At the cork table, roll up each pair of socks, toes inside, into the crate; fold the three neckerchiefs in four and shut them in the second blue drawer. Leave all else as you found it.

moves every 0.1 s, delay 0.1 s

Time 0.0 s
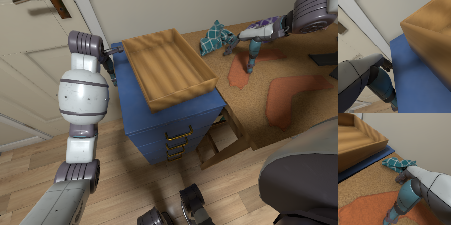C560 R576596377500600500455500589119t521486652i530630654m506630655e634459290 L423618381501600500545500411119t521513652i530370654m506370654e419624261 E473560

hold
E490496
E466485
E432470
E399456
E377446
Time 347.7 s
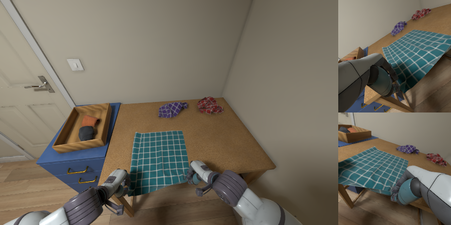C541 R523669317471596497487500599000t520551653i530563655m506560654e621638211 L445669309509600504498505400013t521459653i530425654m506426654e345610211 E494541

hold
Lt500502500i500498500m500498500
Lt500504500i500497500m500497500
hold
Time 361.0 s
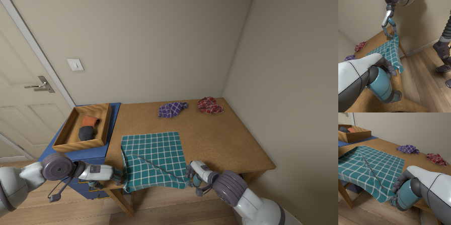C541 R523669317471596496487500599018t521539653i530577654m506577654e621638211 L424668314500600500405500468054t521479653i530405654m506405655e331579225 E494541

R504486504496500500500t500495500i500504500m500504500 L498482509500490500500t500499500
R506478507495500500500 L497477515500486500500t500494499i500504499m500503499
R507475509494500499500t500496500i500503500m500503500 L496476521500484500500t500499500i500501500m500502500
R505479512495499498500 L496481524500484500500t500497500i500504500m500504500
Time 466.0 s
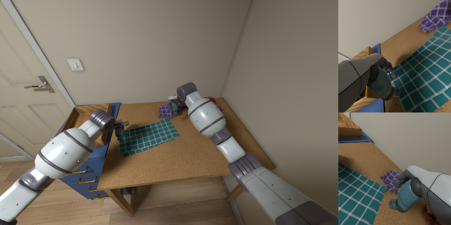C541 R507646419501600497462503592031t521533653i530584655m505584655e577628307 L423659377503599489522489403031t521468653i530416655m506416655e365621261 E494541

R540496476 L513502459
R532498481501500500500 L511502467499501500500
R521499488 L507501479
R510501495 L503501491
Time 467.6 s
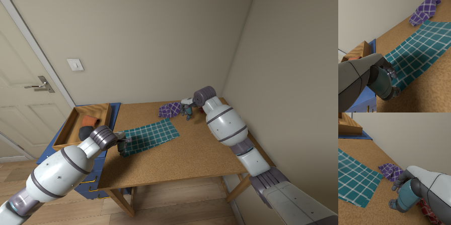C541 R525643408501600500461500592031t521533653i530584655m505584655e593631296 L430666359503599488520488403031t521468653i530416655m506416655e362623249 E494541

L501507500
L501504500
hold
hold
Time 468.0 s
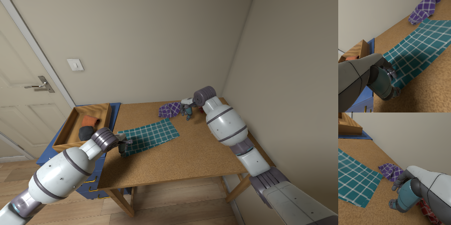C541 R525643408501600500461500592031t521533653i530584655m505584655e593631296 L431669359503599488520488403031t521468653i530416655m506416655e363624248 E494541

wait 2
L500501500
hold
L500502500
hold
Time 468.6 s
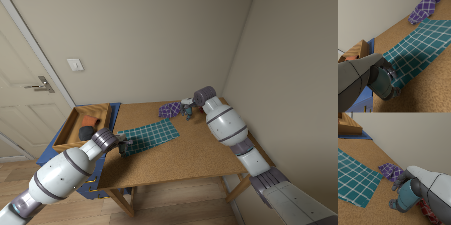C541 R525643408501600500461500592031t521533653i530584655m505584655e593631296 L431670359503599488520488403031t521468653i530416655m506416655e363625248 E494541

L500502500
hold
hold
L500501499499500500500
hold
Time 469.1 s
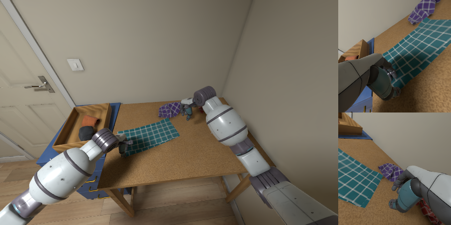C541 R525643408501600500461500592031t521533653i530584655m505584655e593631296 L431670359503599489520488403031t521468653i530416655m506416655e363625248 E494541

L500501500
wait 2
L502501498
L504501496
L506501494
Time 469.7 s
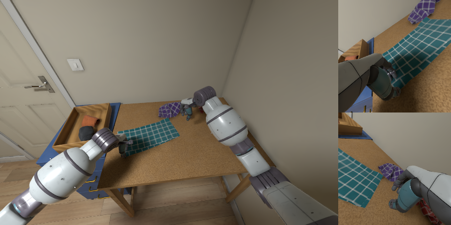C541 R525644408501600500461500592031t521533653i530584655m505584655e593631296 L431670359503599488520488403031t521468653i530416655m506416655e363625248 E494541

L506501494
L506501494
L506500494
L506500494
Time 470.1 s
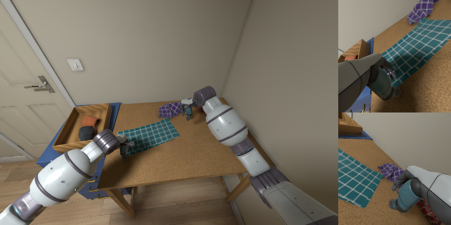C541 R525643408501600500461500592031t521533653i530584655m505584655e593631296 L433670357503599488520488403031t521468653i530416655m506416655e363625247 E494541

L506501494
L506501494
L506500494
L506500494
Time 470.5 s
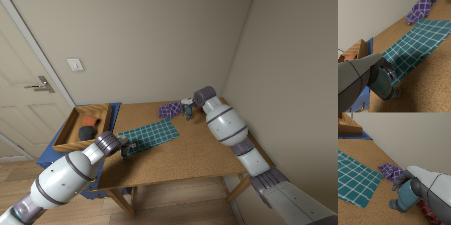C541 R525643408501600500461500592031t521533653i530584655m505584655e593631296 L435670354503599488520488403031t521468653i530416655m506416655e364626246 E494541

L506501495
L504501497
hold
Li500501500
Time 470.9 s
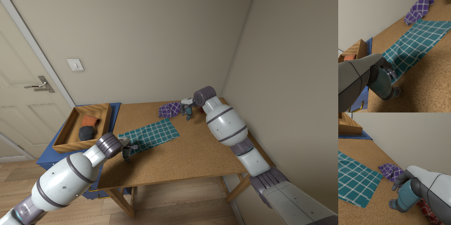C541 R525643408501600500461500592031t521533653i530584655m505584655e593631296 L438670352503599488520488403031t521468653i530416655m506416655e365627246 E494541

hold
R499500499
R494501493
R487503486499499500500
R481507478498499500500
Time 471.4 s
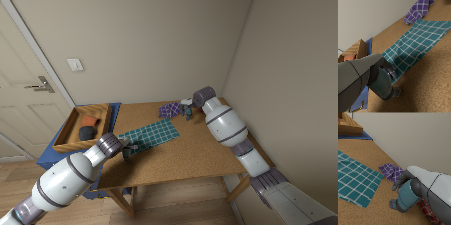C541 R524644406501600500461500592031t521533653i530584655m505584655e593631295 L437670352503599488520488403031t521468653i530417655m506416655e365627246 E494541

R477508474497499499500
R477512473497499499500
R478514476497499499500
R481516479497499499500
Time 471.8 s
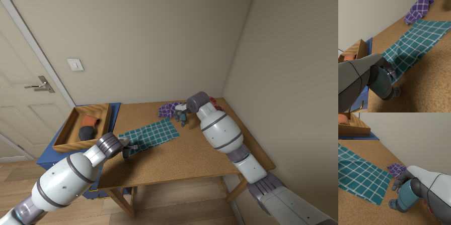C541 R515648396502600496459504591031t521533653i530584655m505584655e591635292 L438670352503599488520488403031t521468653i530417655m506416655e365627246 E494541

R483517482497499499500
R486519484497498499500
R488520487497498499500
R492520491497499499500
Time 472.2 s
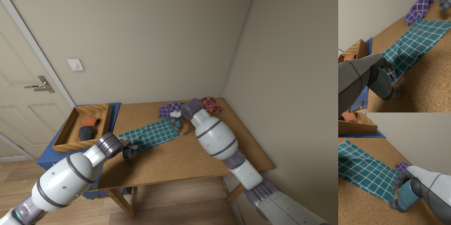C541 R508655389503600493458508590031t521533653i530584655m505584655e588638289 L438670352503599488520488403031t521468653i530417655m506416655e365627246 E494541

R494522494497499499500 Li500499500
R497524497
R499525499
R500521500
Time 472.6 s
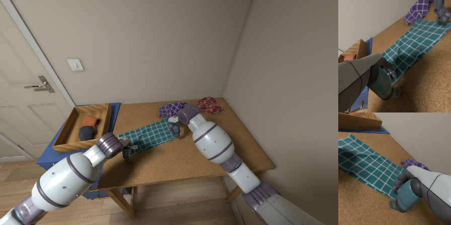C541 R506664386505599489457512589031t521533653i530584655m505584655e586640286 L438670352503599488520488403031t521468653i530416654m506416655e365627246 E494541

R501517500500500500500
R500510500
hold
hold
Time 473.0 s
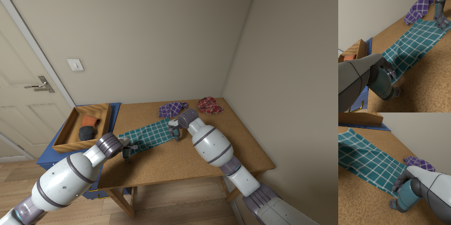C541 R506670386505599489457512589031t521533653i530584655m505584655e586642284 L438670352503599488520488403031t521468653i530416654m506416655e365627246 E494541

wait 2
R500501500
hold
R500502500
R500502500 Li500500501
hold
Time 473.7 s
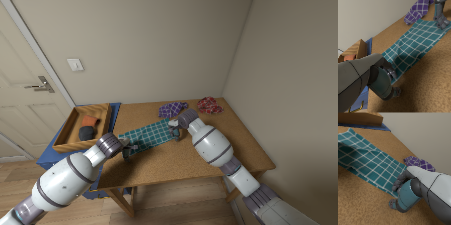C541 R506670386505599489457512589031t521533653i530584655m505584655e586642284 L438670352503599488520488403031t521468653i530416654m506416655e365627246 E494541

hold
R500502500
hold
Li500499500
Ri499500500m501500500
R501501500 Li500499499
R504501500
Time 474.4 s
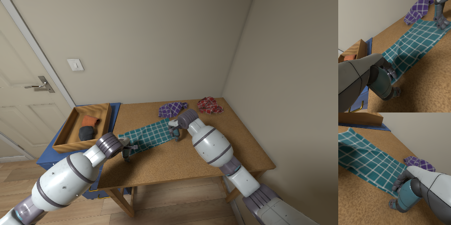C541 R506671386505599490457511589030t521533653i530583655m506584655e586642284 L438670352503599488520488403031t521468653i530417655m506416655e365627246 E494541

R506501501i500501500
R507501502
R507501502m499501500
R507501502
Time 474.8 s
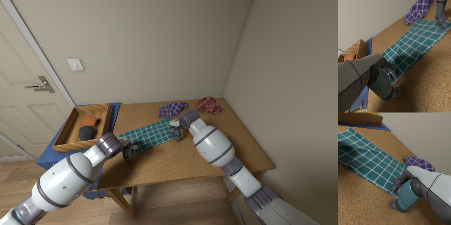C541 R508671387504599490456511589031t521533653i530584655m507583654e587642283 L438670352503599488520488403031t521468653i530416654m506416655e365627246 E494541

R507501502
R506501502
R505501501 Li500500501
R503501501
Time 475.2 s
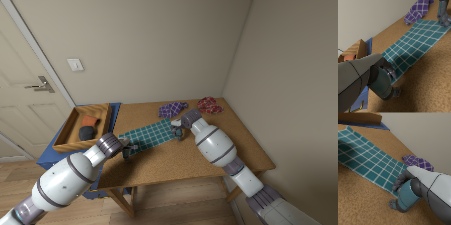C541 R510671387505599490457511589031t521533653i530584655m506584654e588642283 L438670352503599488520487403031t521468653i530416654m506416655e365627246 E494541

hold
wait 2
R500491500 L500492500
R500481500i500499500 L500482500
R500471500 L500473500501501500500
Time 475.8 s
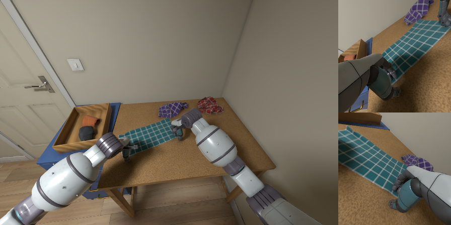C541 R511670387505599489457512589031t521533653i530584655m506584654e589641283 L438669352503599488520487403031t521468653i530416655m506416655e365627246 E494541

R501470498501502500500 L499472499501502500500
R503472494502504500500 L496473497502504500500
R505474489503505501500i500501500 L492474494503505500500
R508476483503505501500 L487477490503506501500
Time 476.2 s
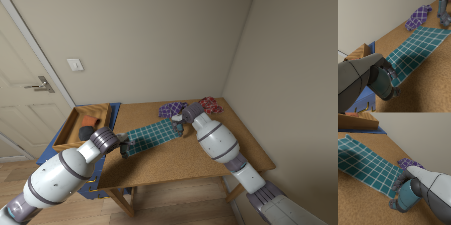C541 R511658386504600491459510591031t521533653i530583655m506584654e590640285 L437658352503599490517489402031t521468653i530416655m506416655e362624248 E494541

R511477477503506501500 L483478487503506501500
R514480470502506501500 L477480484503506500500e470471477
R517482465502506501500 L472482480503506500500
R520486460503506500500 L468486477503506500500
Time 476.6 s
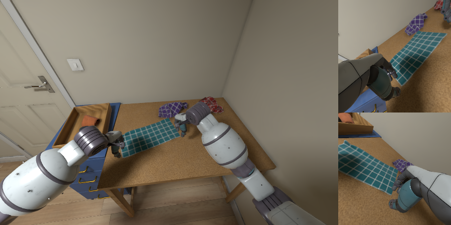C541 R515649378502600495466505594031t521533653i530584655m506584654e595641279 L430649347501600495509494401031t521468653i530416655m506416655e353615241 E494541

R521489457503505500500 L467488476503505500500
R518494462502504500500 L471491479503504500500
R513496472501503500500 L479495485502503500500
R507500485 L488499493
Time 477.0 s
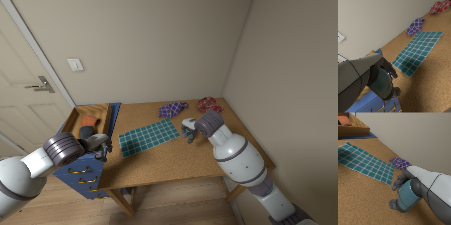C541 R523644362500600500473500596031t521533653i530584655m506584654e604643266 L417644338500600499502499400031t521468653i530416655m506416655e339599227 E494541

L495501498500501500500
R500502501499500500500
hold
L499500499
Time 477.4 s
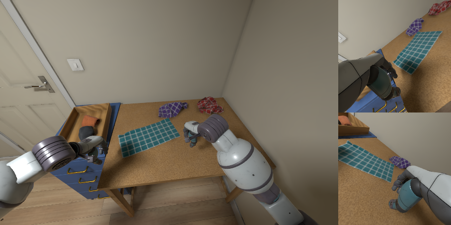C541 R525644358500600500475500597031t521533653i530584655m506584654e606643262 L414644336500600500500500400031t521468653i530416655m506416655e336594223 E494541

L489500494501499500500
L478500489503498500500t500501500m500499499
L468501484505497501500
L464502481506497501500t500500501m501500500
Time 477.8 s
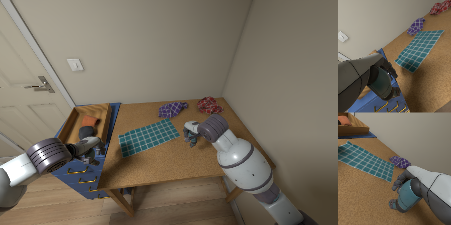C541 R525644358500600500475500597031t521533653i530584655m506584654e605643263 L410644334500600502501502400031t521468653i530416655m506416655e333588219 E494541

L465502482506497500500t500501500i500499499m500499500
L470502484505497500500
L473502485505497500500t500499500i500500499m500500501
Re501500500 L472503484506497500500t500501500i500499500m500499500e495412515
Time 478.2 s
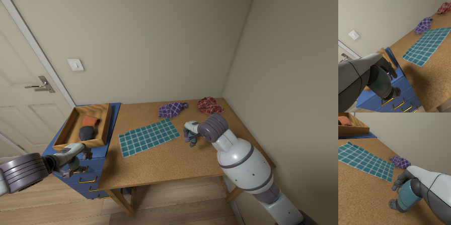C541 R525644358500600500475500597031t521533653i530584655m506584654e606643263 L396644328499599510506510401033t521469653i530416654m506415654e326560211 E494541

L470504481506497501500
L467507479508497501500
L468511476509498501500
L468519475510499501500i500499500
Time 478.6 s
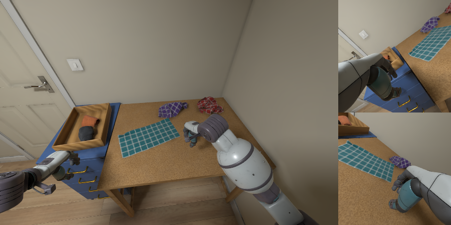C541 R525644358500600500475500597031t521533653i530584655m506584654e605643263 L384646321497598520509520402035t521470653i530415654m506414654e326529215 E494541

L469527476511500501500
R500500500 L472536477512500501500
L474541478512500501500t500501500i500499500m500499500
L479544480512500501500
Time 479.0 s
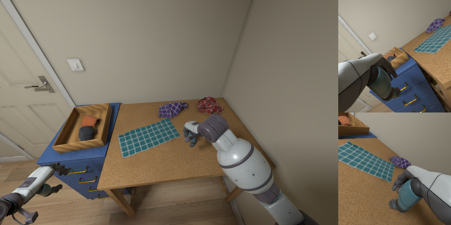C541 R525644358500600500475500597031t521533653i530584655m506584654e606643263 L371656312496594535510535407035t521470653i530414654m506414654e326528211 E494541

L483544484511500501500
L489544489511500502500
L493542494510500502500
L496542499510500501500
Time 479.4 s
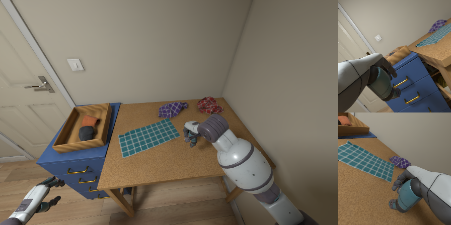C541 R525644358500600500475500597031t521533653i530584655m506584654e606643263 L364674306495587549509550414037t521471653i530413654m506413654e325545209 E494541

L497542503509500501500
L498544506508499501500
L498544509508499502500
L498545512508500501500
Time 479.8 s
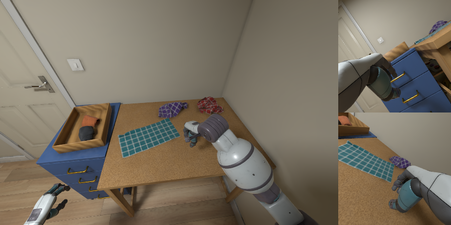C541 R525644358500600500475500597031t521533653i530584655m506584654e606643263 L363691307494579560508561421037t521471653i530413654m506413654e328568207 E494541

L497546515509500501500
L497539515507500501500
L499530512505499501500
L499516508503499501500
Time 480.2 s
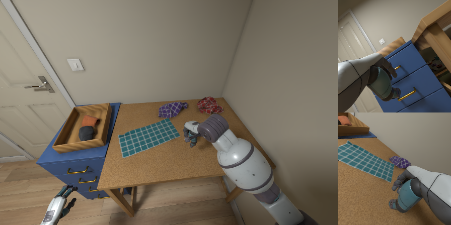C541 R525644358500600500475500597031t521533653i530584655m506584654e606643263 L362708313494572569508570429037t521471653i530413654m506413654e336591206 E494541

L500507503
hold
hold
hold
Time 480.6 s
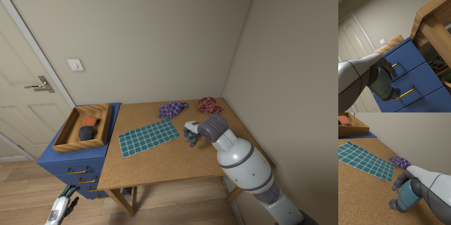C541 R525644358500600500475500597031t521533653i530584655m506584654e606643263 L361712315492570571508572431037t521471653i530413654m506413654e338597207 E494541

Le502503494
Le505507485
L501501500e508510479
Le509511478
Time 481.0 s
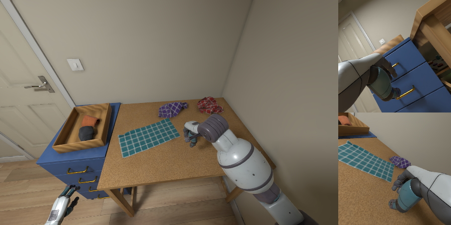C541 R525644358500600500475500597031t521533653i530584655m506584654e606643263 L361712315492570571508571430037t521471653i530413654m506413654e339598204 E494541

Le510511477
L501500500e512513476
Le514514475
Le516515475
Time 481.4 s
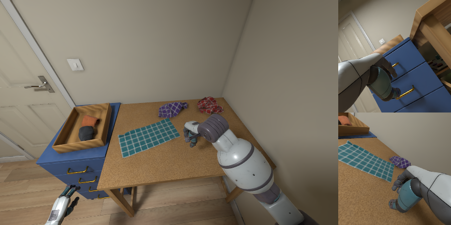C541 R525643358500600500475500597031t521533653i530584655m506584654e606643263 L361712315492570571508571430037t521471653i530413654m506413654e343603195 E494541

L500500500e518516475
Le519517476
Le521518476
Le522519477
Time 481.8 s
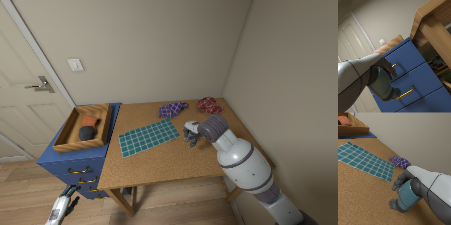C541 R525644358500600500475500597031t521533653i530584655m506584654e606643263 L361713315492570571508571430037t521471653i530413654m506413654e350609185 E494541

Le524519478
L501500500e525519480
Le525519482
Le525519484
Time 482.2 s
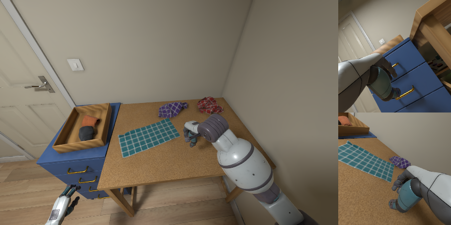C541 R525644358500600500475500597031t521533653i530584655m506584654e606643263 L361712315492570571508571430037t521471653i530413654m506413654e359617176 E494541

L500501500e525518486
Le522515489
hold
hold
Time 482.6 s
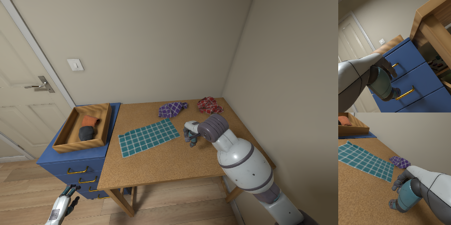C541 R525643358500600500475500597031t521533653i530584655m506584654e606643263 L361712315492570571508571430037t521471653i530413654m506413654e369623170 E494541

hold
hold
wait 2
L499501500
L498502500499499500500
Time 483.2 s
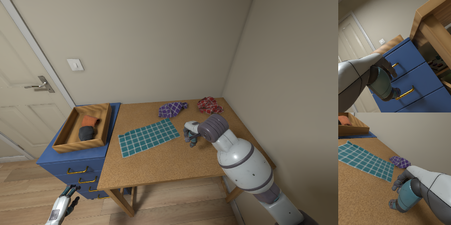C541 R525644358500600500475500597031t521533653i530584655m506584654e606643263 L361712315492570571508571431037t521471653i530413654m506413654e370624169 E494541

L496503500498499500500
L495504500498498500500e500500501
L493505500497497500500e498499502
L493507500496497500500e498500502
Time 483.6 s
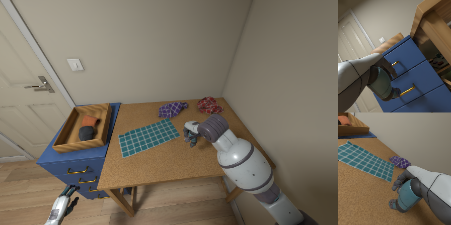C541 R525644358500600500475500597031t521533653i530584655m506584654e606643263 L359714315491572569509570429037t521471653i530413654m506413654e370624170 E494541

L492508500495497500500e498500502
L491509500495496500500e498500503
L491509500494496500500e498499503
L492511498493497500500e498500503
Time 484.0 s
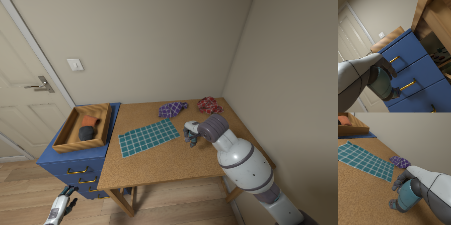C541 R525643358500600500475500597031t521533653i530584655m506584654e606643263 L356717315488576564513565425037t521471653i530413654m506413654e369624171 E494541

L492512498493497499500e498500503
L493513497492497499500e498500504
L494514498491497498500e498500504
L496514497491498498500e498500504
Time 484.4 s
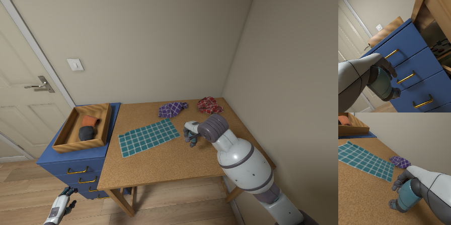C541 R525643358500600500475500597031t521533653i530584655m506584654e606643263 L353723314486582555517556419037t521471653i530413654m506413654e368624173 E494541

L498515496491499497500e497500504
L500512497492500497500e497499505
L502513497492501496500e496499505
L505512498492502495500e496499506
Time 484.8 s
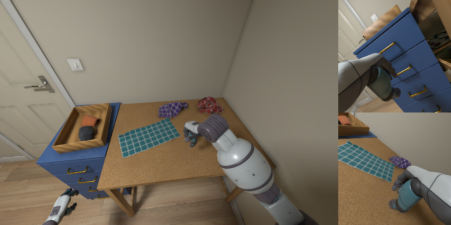C541 R525644358500600500475500597031t521533653i530584655m506584654e606643263 L352729312489589544520546413037t521471653i530413654m506413654e366624175 E494541

L507511498492503495500e495499506
L509506500494504494500e495497506
L510506500494505494500e493497507
L511503502496506493500e494497507
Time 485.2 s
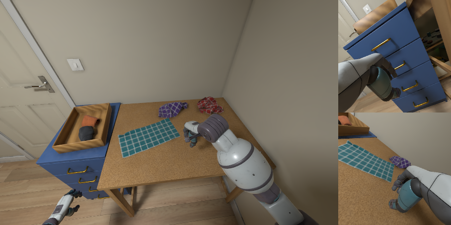C541 R525644358500600500475500597031t521533653i530584655m506584654e606643263 L356733311498593536519535408037t521471653i530413654m506413654e365623177 E494541

L514501503497506493500e493497507
L513497505499506493500
L515496505500506493500
L514494507502507493500e497500506
